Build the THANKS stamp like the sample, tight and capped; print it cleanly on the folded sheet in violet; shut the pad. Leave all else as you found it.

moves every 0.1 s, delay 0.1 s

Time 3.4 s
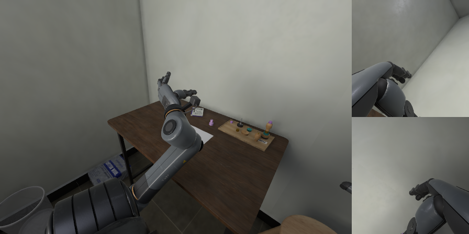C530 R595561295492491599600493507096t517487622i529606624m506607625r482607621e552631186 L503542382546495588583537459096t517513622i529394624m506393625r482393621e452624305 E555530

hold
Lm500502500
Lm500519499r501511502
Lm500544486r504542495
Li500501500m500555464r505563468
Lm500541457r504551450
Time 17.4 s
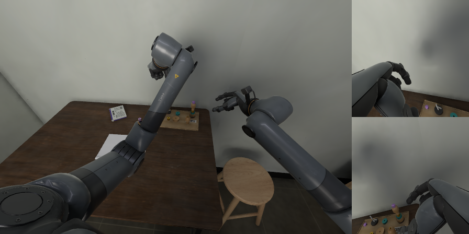C541 R543592375429562534543499590032t517513624i526579625m506544575r487540567e604593258 L487578397512597523558512419030t517486608i527422609m506456575r487460567e462600313 E521541

R500515518493495492500 L510554506495503502500e495515487
R500513516494495493500 L510555506494503501500e496512488
R500511515495496494500 L510553506495502501500e499510490
R500510513495497495500 L511551506495502501500e496507493
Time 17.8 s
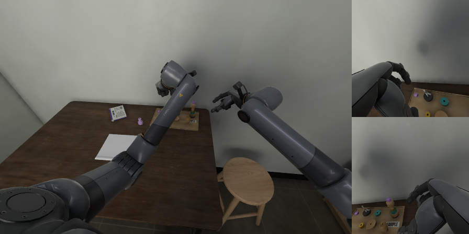C541 R544599383435573521535504593032t517513624i526579625m506544575r487540567e601586267 L492602399510598514555506416030t517486608i527422609m506456575r487460567e461606307 E521541

R501508510496497496500 L510546505496502501500e491503498
R500507507497498496500 L506535504497502500500e493502499
R500505505498499497500 L504524502497501500500e498502499
R500502503 L502512501
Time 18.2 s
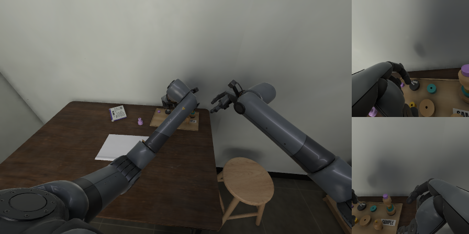C541 R544603387439578514531508595032t517513624i526579625m506544575r487540567e598582273 L495622401509599507552502415030t517486608i527422609m506456575r487460567e458608305 E521541

hold
hold
hold
L501510498
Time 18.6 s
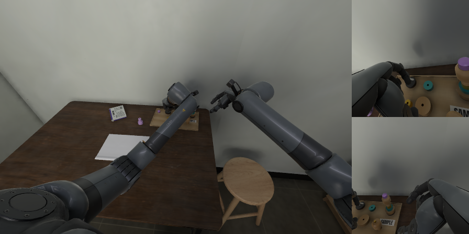C541 R544603388440579513531508595032t517513624i526579625m506544575r487540567e597581274 L496625402509599506552500415030t517486608i527422609m506456575r487460567e458608306 E521541

L503520497
L503524497
L502520497
L501512498
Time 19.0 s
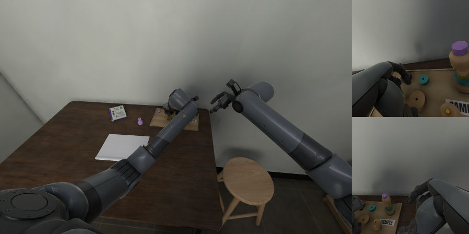C541 R544603388440579513531508595032t517513624i526579625m506544575r487540567e597581274 L497633400509599506552500415030t517486608i527422609m506456575r487460567e458610303 E521541

hold
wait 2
L500501500
L500503500
L501505500
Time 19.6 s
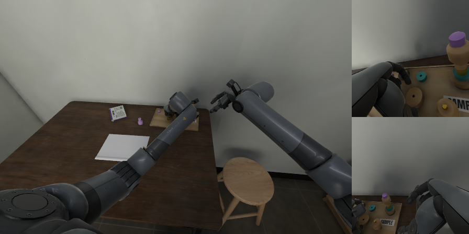C541 R544603388440579513531508595032t517513624i526579625m506544575r487540567e597581274 L497635400509599506552500415030t517486608i527422609m506456575r487460567e458611302 E521541

L501505500
L500505500
L500505500
L500505500
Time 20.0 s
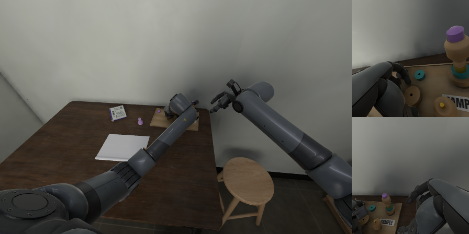C541 R544603388440579513531508595032t517513624i526579625m506544575r487540567e597581274 L497637400509599506552500415030t517486608i527422609m506456575r487460567e458611302 E521541

L500505500
L500504500
L500500500
hold
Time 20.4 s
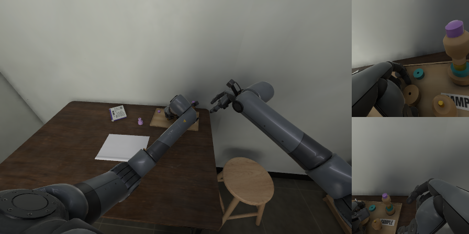C541 R544603388440579513531508595032t517513624i526579625m506544575r487540567e597581274 L497638401509599506552501415030t517485608i527422609m506456575r487460567e458611302 E521541

hold
hold
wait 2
Lt500496500i500504500
Lt500495500i499505500
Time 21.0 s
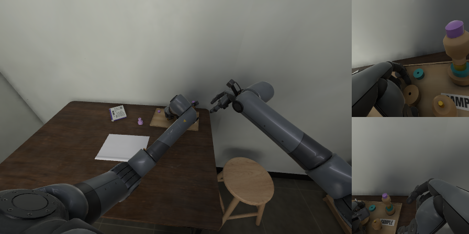C541 R544603388440579513531508595032t517513624i526579625m506544575r487540567e597581274 L497638400509599506552500415030t517485608i527422609m506456575r487460567e458611302 E521541

hold
Lt500496500i499505500
Li499505500
Lt500497500i499505500
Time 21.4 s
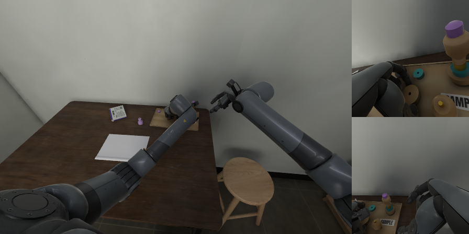C541 R544603388440579513531508595032t517513624i526579625m506544575r487540567e597581274 L497638400509599506552500415022t517481608i526427609m506456575r487460567e458611302 E521541

Li500505500
Lt500501499i500501499
Lt500498499i500502499m500500498r500500497
Lm500500497
Lt501496499i500504499m500500497r500500497
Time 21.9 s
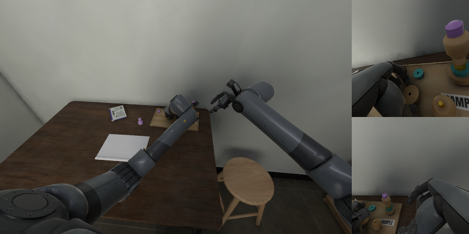C541 R544603388440579513531508595032t517513624i526579625m506544575r487540567e597581274 L497638400509599506552500415019t517479607i526431609m506456573r487460565e458611302 E521541

Lm500500497r500500497
Li500505499m500500497r500500497
Lm500500497r500500497
Lm500500497r500500497
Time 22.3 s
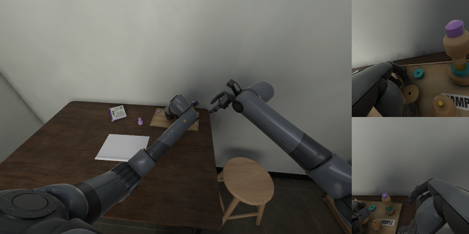C541 R544603388440579513531508595032t517513624i526579625m506544575r487540567e597581274 L497638400509599506552500415018t518478607i526431609m506456570r487460562e458611302 E521541

L500498500
L500493500t500498499m500500497r500499498
L500488500
L498483501
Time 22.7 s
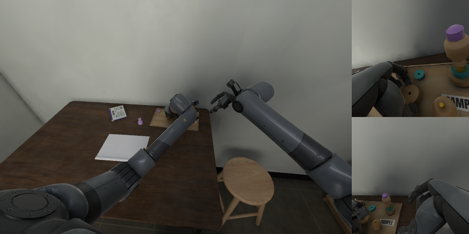C541 R544603388440579513531508595032t517513624i526579625m506544575r487540567e597581274 L497636400509599506552500415018t517477608i526431609m506456566r487459559e458611302 E521541

L495479502500499500500
L491473505500497500500
L486470508500495500500
L479473513500492500500
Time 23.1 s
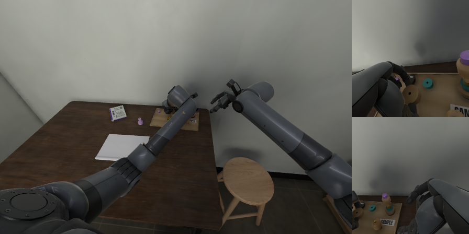C541 R544603388440579513531508595032t517513624i526579625m506544575r487540567e597581274 L495626402509599506555500416018t517477608i526431609m506456565r487459558e459609304 E521541

L474480516500489500500
L473491517500490501500
L476501514500492501500
L483507510500494500500
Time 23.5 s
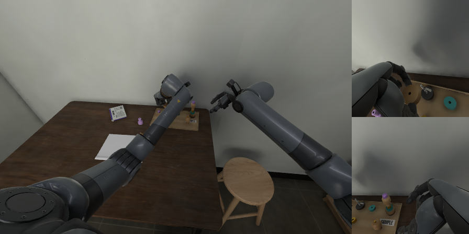C541 R544603388440579513531508595032t517513624i526579625m506544575r487540567e597581274 L484620409508599507566501424018t517477608i526431609m506456565r487459558e458604310 E521541

L490509506
L496505503
hold
hold
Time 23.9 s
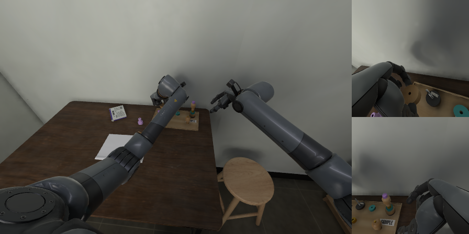C541 R544603388440579513531508595032t517513624i526579625m506544575r487540567e597581274 L480622411507599508568500427018t517477608i526431609m506456565r487459558e457603311 E521541

hold
L501500500500499500500
L502500502
L504500503
L505500503
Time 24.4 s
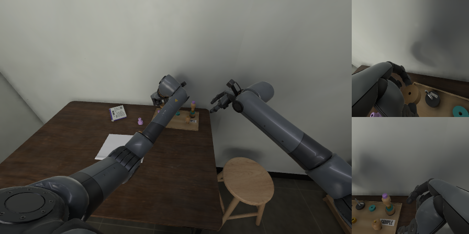C541 R544603388440579513531508595032t517513624i526579625m506544575r487540567e597581274 L481623411507599508569500428018t517477608i526431609m506456565r487459558e458603311 E521541

L504500503
L504500503
L504500503
L504499503
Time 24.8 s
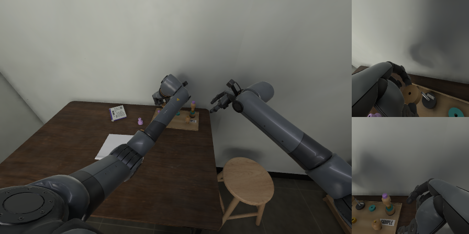C541 R544603388440579513531508595032t517513624i526579625m506544575r487540567e597581274 L482623413507599508569500428018t517477608i526431609m506456565r487459558e459601312 E521541

L504499503
L504499504
L504500503
L504500503
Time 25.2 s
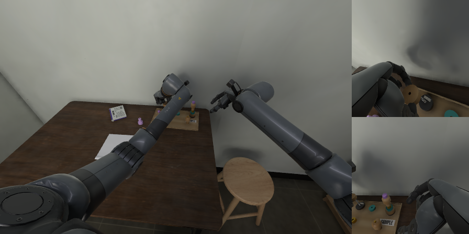C541 R544603388440579513531508595032t517513624i526579625m506544575r487540567e597581274 L484622414507599508569500428018t517477608i526431609m506456565r487459558e461600313 E521541

L504500503
L504500503
hold
L501499501
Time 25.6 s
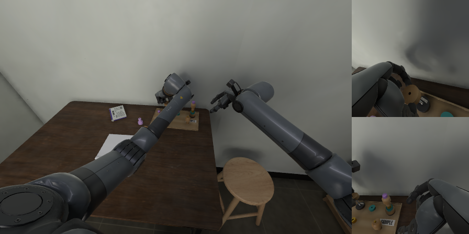C541 R544603388440579513531508595032t517513624i526579625m506544575r487540567e597581274 L486623416507599508569501428018t517477608i526431609m506456565r487459558e462598314 E521541

L500501500
L500504500
L500506500
L500506500
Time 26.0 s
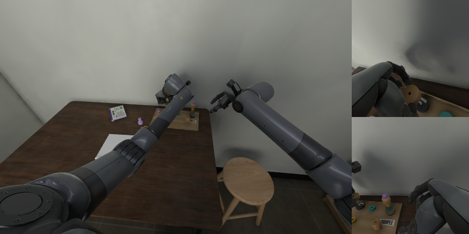C541 R544603388440579513531508595032t517513624i526579625m506544575r487540567e597581274 L486624416507599508569501428018t517477608i526431609m506456565r487459558e462598314 E521541

L500505500
L500505500
L500505499
L500506499
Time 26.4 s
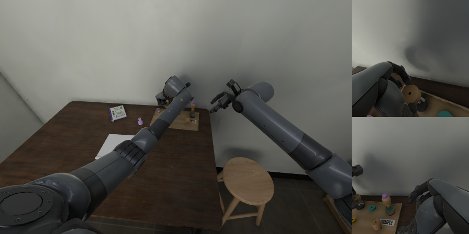C541 R544603388440579513531508595032t517513624i526579625m506544575r487540567e597581274 L486626416507599508569501428018t517477608i526431609m506456565r487459558e462599314 E521541

L500506500
L500505500
L500505500
L500505500
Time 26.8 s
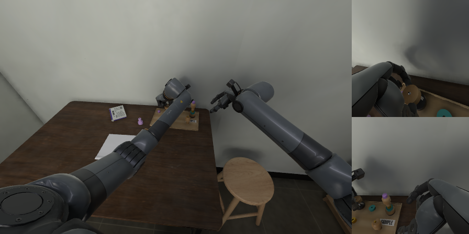C541 R544603388440579513531508595032t517513624i526579625m506544575r487540567e597581274 L486628416507599508569501428018t517477608i526431609m506456565r487459558e462599313 E521541

L500505500t500498500i500506497r500499500
L500505500
L500505500
L500505500
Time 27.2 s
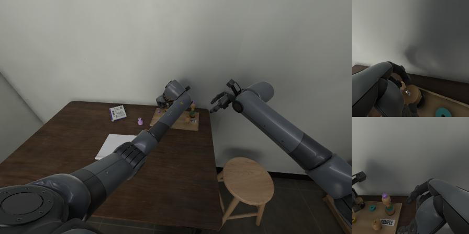C541 R544603388440579513531508595032t517513624i526579625m506544575r487540567e597581274 L486631416507599508569500428018t517478608i526432609m506456565r487458558e462600313 E521541

L500506500
L500506500
L500505500
L500505500
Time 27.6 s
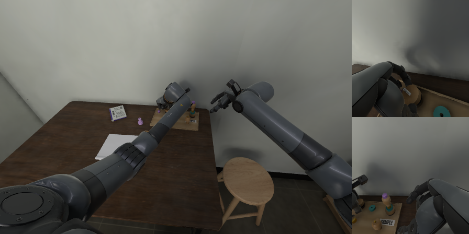C541 R544603388440579513531508595032t517513624i526579625m506544575r487540567e597581274 L486633416507599508569500428018t517478608i526432608m506456565r487458558e462600312 E521541

L500505499
L499505499
L499504500
L500500500
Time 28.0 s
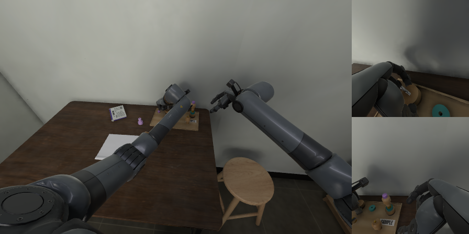C541 R544603388440579513531508595032t517513624i526579625m506544575r487540567e597581274 L486635416507599508569501428018t517478608i526432608m506456565r487458558e462601312 E521541

hold
hold
hold
hold
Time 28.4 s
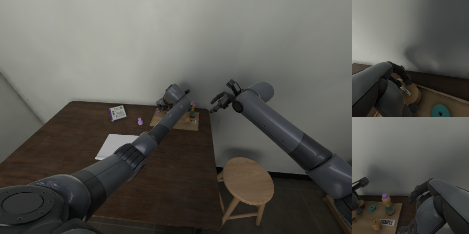C541 R544603388440579513531508595032t517513624i526579625m506544575r487540567e597581274 L486635416507599508569500428018t517478608i526432608m506456565r487458558e462601312 E521541

hold
Li500504499
Lt500499500i500502500
Lt500501500i500499500
hold
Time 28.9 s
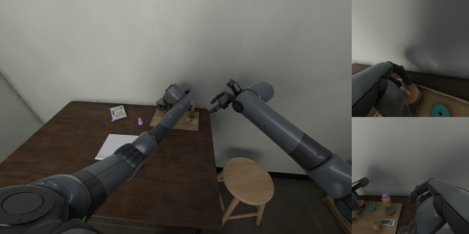C541 R544603388440579513531508595032t517513624i526579625m506544575r487540567e597581274 L486635416507599508569501428018t517478609i526431609m506456565r487458558e462601312 E521541

Lt500502500i500498500
Lt500503500i500498500
Lt500505500i500495500m500500501
Lt501505500i501494500m500500505r500501504
Lt501503499m500500506r500501505
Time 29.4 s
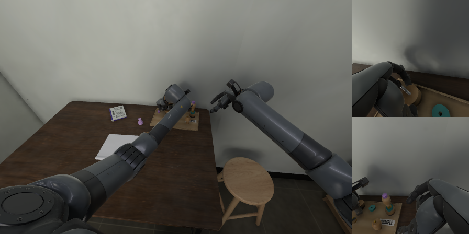C541 R544603388440579513531508595032t517513624i526579625m506544575r487540567e597581274 L486635416507599508569501428024t517482608i526428609m506456565r487458558e462601312 E521541

Lm500500506r500501506
Lm500500505r500501505
hold
L499499500
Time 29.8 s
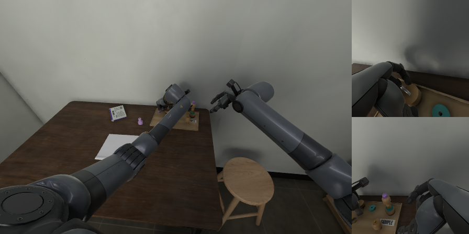C541 R544603388440579513531508595032t517513624i526579625m506544575r487540567e597581274 L486635416507599508569501428028t517485608i527423609m506456573r487459565e462601312 E521541

L498491499m500500501
L498481497500501500500
L497478496501508501500
L496483495501516502500
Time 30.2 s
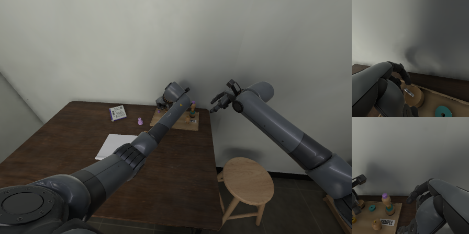C541 R544603388440579513531508595032t517513624i526579625m506544575r487540567e597581273 L485631415507599508569501427028t517485608i527423609m506456575r487460566e462601312 E521541

L494485494501522503500
L493484493501525504500
L493483492501527504500
L494483492501527504500
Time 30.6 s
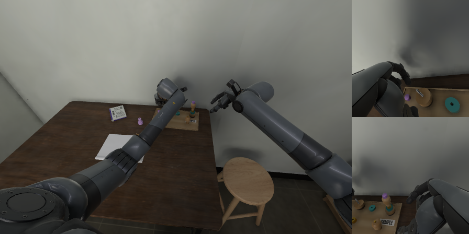C541 R544603388440579513531508595032t517513624i526579625m506544575r487540567e597581274 L483624413505600507544504410028t517485608i527423609m506456575r487460566e454605309 E521541

L496486493501527503500
L500489495501527503500
L504495497501527504500
L509501499501527504500
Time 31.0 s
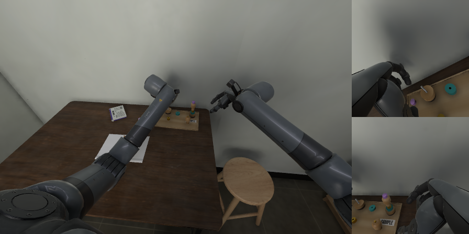C541 R544603388440579513531508595032t517513624i526579625m506544575r487540567e597581274 L482618410503600507505507400028t517485608i527423609m506456575r487460566e445607307 E521541

L515508501501527504500
L519513504501526503500
L523515506501526503500
L524517506502527503500
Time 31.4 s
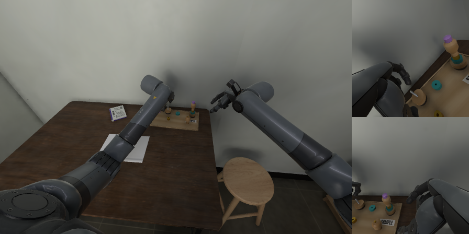C541 R544603388440579513531508595032t517513624i526579625m506544575r487540567e597581274 L487621411500600508465507407028t517485608i527423609m506456575r487460566e442605309 E521541

L523516506502526503500
L521515505501523503500
L517512504501518503500
L513509503501513502500
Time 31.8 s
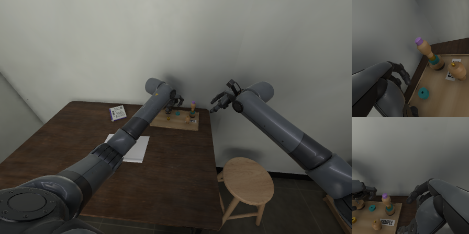C541 R544603388440579513531508595032t517513624i526579625m506544575r487540567e597581274 L497628413498599510433506426028t517485608i527423609m506456575r487460566e444600313 E521541

L507504501500508501500
L502501500500503500500
hold
hold
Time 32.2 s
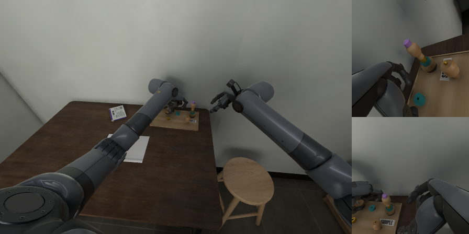C541 R544603388440579513531508595032t517513624i526579625m506544575r487540567e597581274 L501630414498599511423505436028t517485608i527423609m506456575r487460566e446598315 E521541

Lt500498500i500501500
Lt500499500
Lt500497500i500503500m500500498r500500499
Lt500497500i500503500m500499500r500500501
Lm500500499r500500499
Lt499500500m500500501r500500501
L500500500t500500499i500501500
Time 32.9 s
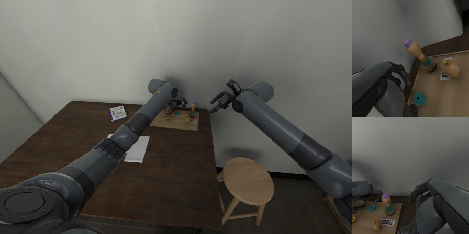C541 R544603388440579513531508595032t517513624i526579625m506544575r487540567e597581274 L500630414498599511423505436023t518481608i526427609m506456574r487460566e446598315 E521541

L500505500t500497499i500503499m500500499r500500498
L500512501t500499500i500500501m500500501r500499500
L500515501i500499501m500500501r500500501
L500514501m500500501r500500501
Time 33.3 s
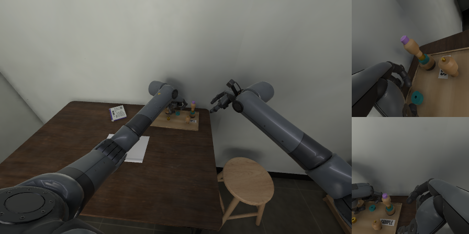C541 R544603388440579513531508595032t517513624i526579625m506544575r487540567e597581274 L500634414498599511423505436021t517480607i526428609m506456575r487459566e446598315 E521541

L500511501
L499508500
L500504500
hold
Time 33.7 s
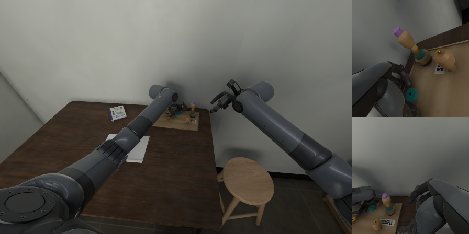C541 R544603388440579513531508595032t517513624i526579625m506544575r487540567e597581274 L500638415498599511423505436022t517480607i526427609m506456575r487460567e447599314 E521541

hold
Lt500499500i500502499
L500501500t500495500i499505499
hold
Li499505500
Li499504500
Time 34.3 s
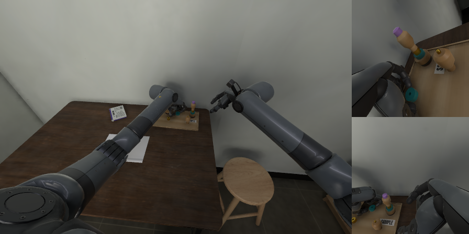C541 R544603388440579513531508595032t517513624i526579625m506544575r487540567e597581274 L500638415498599511423505436017t517477607i526432608m506456575r487460567e447599314 E521541

Lt500498500i499504500
Lt500498500i499505500
Lt500497500
Lt501500500i500501500
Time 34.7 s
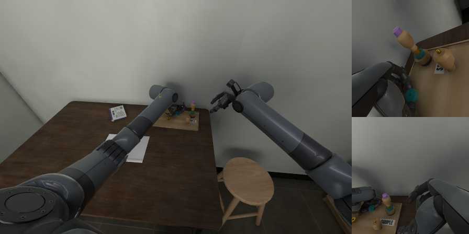C541 R544603388440579513531508595032t517513624i526579625m506544575r487540567e597581274 L500638415498599511423505436012t517475607i525437609m506456575r487460567e447599314 E521541

Lt501498500i500501499m500500498r500500498
Lt501497499i500502498m500500497r500500497
Lt501496499i500504498m500500497r500500497
Lt500497499m500500497r500500497
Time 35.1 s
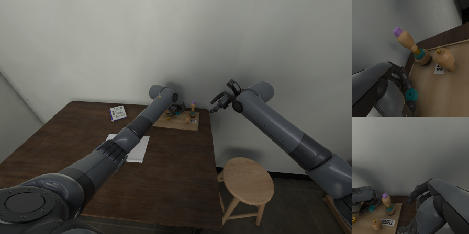C541 R544603388440579513531508595032t517513624i526579625m506544575r487540567e597581274 L500638415498599511423505436011t517473607i526436608m506456573r487460564e447599314 E521541

Lm500500497r500500497
Lm500500497r500500497
Lm500500497r500500497
L500496500
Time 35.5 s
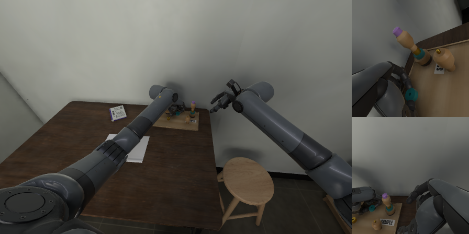C541 R544603388440579513531508595032t517513624i526579625m506544575r487540567e597581274 L500638415498599511423505436010t517473607i526436608m506456569r487460561e447599314 E521541

L499490500m500500497r500499498
L495483499500499500500
L490479497500498500500
L482476494500496500500
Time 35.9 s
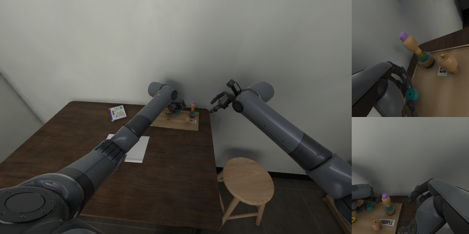C541 R544603388440579513531508595032t517513624i526579625m506544575r487540567e597581274 L499633414498599511424505435010t517473607i526436608m506456566r487459558e446599314 E521541

L474472492500495500500
L469469492500494500500
L469469492500493500500
L471473495499489500500
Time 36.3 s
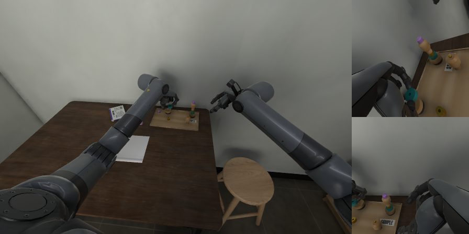C541 R544603388440579513531508595032t517513624i526579625m506544575r487540567e597581274 L488621411497599511430506429010t517473607i526436608m506456566r487459558e439600312 E521541

L472479499499485500500
L475485502500483500500
L478490504500482500500
L485498508500482500500
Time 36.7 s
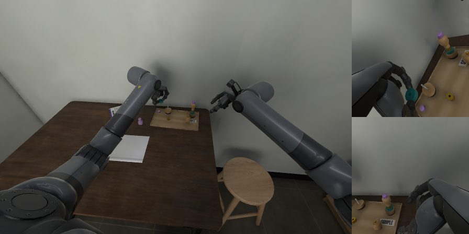C541 R544603388440579513531508595032t517513624i526579625m506544575r487540567e597581274 L476613411495599510447506415010t517472607i526436608m506456566r487459558e433600311 E521541

L493506512500482500500
L505516514500485500500
L514522515500490500500
L516522513500494500500
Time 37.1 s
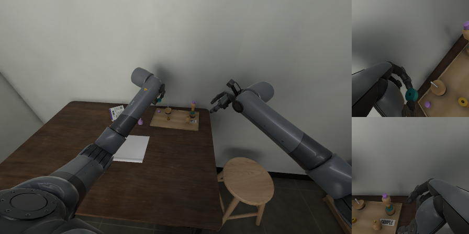C541 R544603388440579513531508595032t517513624i526579625m506544575r487540567e597581274 L475617416493599508469506405010t517472607i526436608m506456566r487459558e436600311 E521541

L513516510500495500500
L507510504
L502503501
hold
